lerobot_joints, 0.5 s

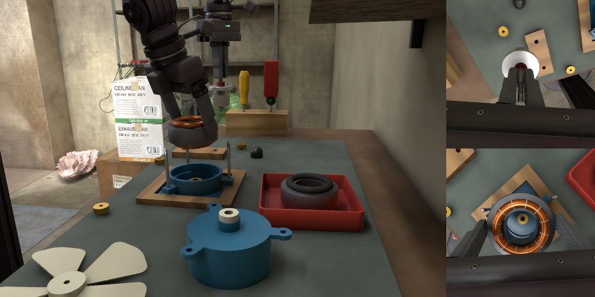R joints 69 28 -97 97 -54 -24 95, 459 7 992, 20 28 -94, 82 -58 0, 91. L joints 94 51 -112 104 -71 -2 117, 457 246 1060, 0 0 -100, -41 -91 0, 9. Torso joints 930. Base. Camera 656 -604 1131, -22 93 -29, 98 22 -3
{"right_j1.pos": 68.8, "right_j2.pos": 27.6, "right_j3.pos": -96.7, "right_j4.pos": 97.1, "right_j5.pos": -53.9, "right_j6.pos": -24.2, "right_j7.pos": 94.9, "right_grip.pos": 83, "left_j1.pos": 94.2, "left_j2.pos": 51.3, "left_j3.pos": -111.7, "left_j4.pos": 103.9, "left_j5.pos": -71.2, "left_j6.pos": -2.0, "left_j7.pos": 117.3, "left_grip.pos": 9, "t1.pos": 929.9, "forward.pos": 0.0, "left.pos": 0.0, "turn_left.pos": 0.0}

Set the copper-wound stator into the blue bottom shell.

{"right_j1.pos": 65.9, "right_j2.pos": 26.4, "right_j3.pos": -100.2, "right_j4.pos": 91.5, "right_j5.pos": -47.1, "right_j6.pos": -21.9, "right_j7.pos": 84.6, "right_grip.pos": 74, "left_j1.pos": 94.2, "left_j2.pos": 51.4, "left_j3.pos": -111.7, "left_j4.pos": 104.1, "left_j5.pos": -71.2, "left_j6.pos": -2.1, "left_j7.pos": 117.4, "left_grip.pos": 0, "t1.pos": 931.3, "forward.pos": 0.1, "left.pos": 0.0, "turn_left.pos": 0.0}
